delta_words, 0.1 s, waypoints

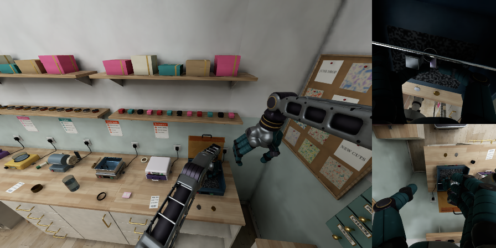R 364 516 500, -1 99 14, -99 -3 11, 106, tips 0 -69 232, 37 66 234, 0 66 234, -37 66 234. L 195 1037 763, -13 99 -2, 99 13 9, 23, tips 0 28 208, 37 -141 224, 0 -24 211, -37 -141 224. Camera 1116, 0 51 86, 100 0 0

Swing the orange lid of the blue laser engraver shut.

R up 1 near 1 tipaway 4 cw 1 tipleft 2 close 1t500500500i500500500m500500500r500500500 L right 7 up 37 near 15 tipright 1 open 5t500502500i500480485m500497500r500482487
